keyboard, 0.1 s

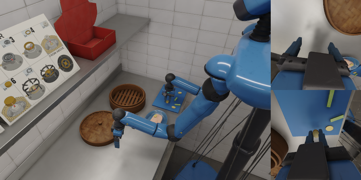R 248 1091 1174, 0 100 0, 96 0 -29, 21. L -106 1034 763, -5 100 1, 20 0 98, 94. Base. Camera 1155, 0 64 77, 100 1 0

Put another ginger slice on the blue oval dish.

R> a9 r1 s19 e1 x1
